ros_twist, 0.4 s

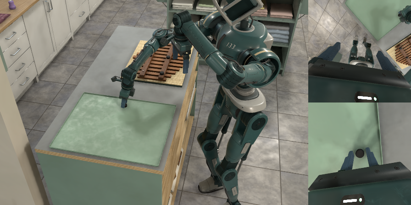R 596 -201 24, 17 -10 -98, -52 -85 -1, 37. L 398 123 446, 0 0 -100, 0 -100 0, 110. Base. Camera 902 1343 1297, -23 -74 -63, -95 31 -1

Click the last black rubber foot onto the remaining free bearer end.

right_twist: {linear: {x: 0.000, y: 0.000, z: -0.021}, angular: {x: 0.00, y: 0.00, z: 0.00}}
right_gripper: {position: 0.037}
left_twist: {linear: {x: 0.000, y: 0.000, z: 0.000}, angular: {x: 0.00, y: 0.00, z: 0.00}}
left_gripper: {position: 0.110}
cmd_vel: {linear: {x: 0.000, y: 0.000}, angular: {z: 0.000}}
